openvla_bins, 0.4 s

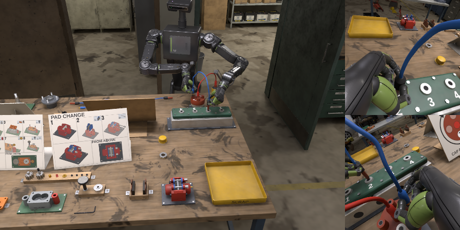R 150 -157 1989, 62 77 -15, -66 40 -64, 4, tips 18 34 106, 18 61 107, 6 45 63, -10 43 56, -22 42 50. L 223 -74 1830, -72 62 31, -10 -54 84, 7, tips 18 -33 106, 18 -65 107, 6 -45 63, -10 -43 56, -22 -42 51. Base. Camera 1106, 0 -83 -55

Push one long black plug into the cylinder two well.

129 134 129 128 128 128 1 128 128 128 128 128 128 128 128 128 128 128 128 128 128 128 130 134 130 128 128 128 0 128 128 128 128 128 128 128 128 128 128 128 128 128 128 128 128 128 128
